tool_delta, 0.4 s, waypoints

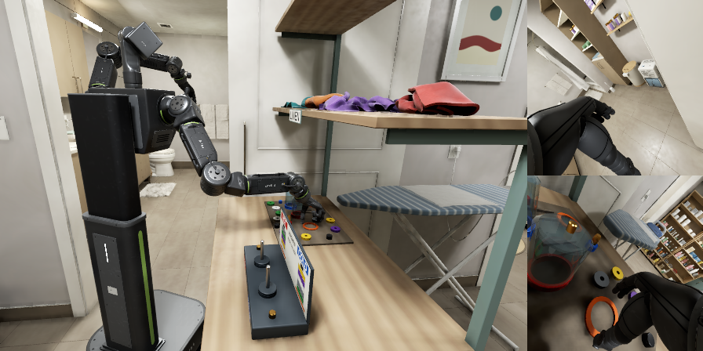R 205 456 957, 0 100 -2, 94 0 35, 65, tips 13 0 105, 20 79 106, 6 78 105, -8 34 55, -18 33 50. L -406 1 1450, 0 100 0, -31 0 -95, 81, tips 13 10 103, 18 -89 104, 3 -90 105, -11 -90 102, -24 -88 86. Base. Camera 493, 1 27 96, 100 -2 0

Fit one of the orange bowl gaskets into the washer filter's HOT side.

R501500519500499500500t500500500i500500500m500500500r500500500l500500500 L500500500 B500500500
